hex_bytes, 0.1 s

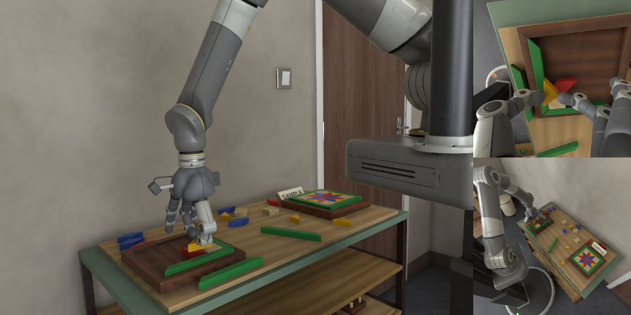R -106 299 772, 0 100 1, -49 -1 87, 21, tips 0 -24 158, 30 110 168, 0 20 160, -30 110 167. Base. Camera 1182, -1 14 99, 100 5 0

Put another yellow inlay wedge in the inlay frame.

83F80D81980080977DF57800800800800800800800800800800800800800800800
